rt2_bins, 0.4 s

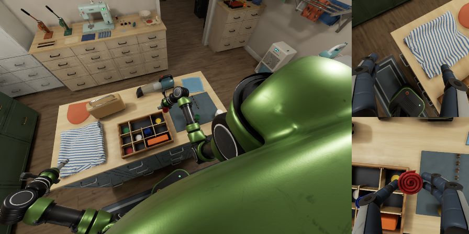R 567 -267 175, 43 -3 -90, -8 -100 0, 45, tips 0 -30 145, 12 31 147, -12 32 147. L 466 433 245, 40 32 -86, 63 -77 1, 126, tips 0 75 145, 12 -74 147, -12 -74 147. Base. Head -34 60. Camera 90 -38 933, 41 -28 -87, -56 -83 0

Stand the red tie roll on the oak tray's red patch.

0 110 207 130 129 128 168 194 128 128 128 128 128 128 128 128 128 128 128 128 128 128 128 0 128 128 128 128 128 128 128 128 128 128 128 128 128 128
